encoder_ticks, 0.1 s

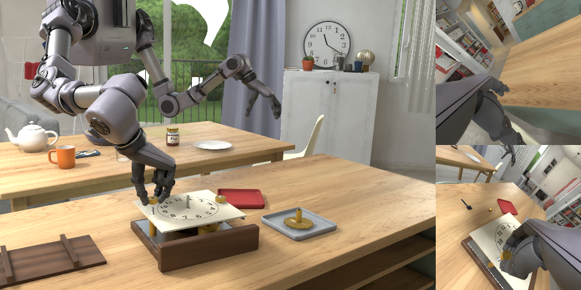R joints 31 47 59 76 -94 -81, 487 -562 966, 0 -1 -100, 47 88 -1, 17, tips 14 31 124, 22 63 125, 5 63 125, -12 43 56, -28 40 51. L joints 20 2 109 2 -93 1, 550 280 1026, 0 0 -100, -100 0 0, 96, tips 15 12 123, 26 -105 124, 5 -106 125, -16 -106 122, -40 -102 103. Torso joints 537. Base. Camera 889 -1375 1301, -29 93 -23, 95 30 2
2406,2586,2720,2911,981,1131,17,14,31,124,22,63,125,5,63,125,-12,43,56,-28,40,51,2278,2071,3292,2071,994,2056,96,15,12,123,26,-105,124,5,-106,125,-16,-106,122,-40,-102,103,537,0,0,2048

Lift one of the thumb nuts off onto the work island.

2310,2646,2821,2974,1103,1300,2,16,52,117,21,51,122,5,53,121,-12,42,56,-28,40,51,2278,2070,3293,2070,994,2055,96,15,12,123,26,-105,124,5,-106,125,-16,-106,122,-40,-102,103,537,0,0,2048
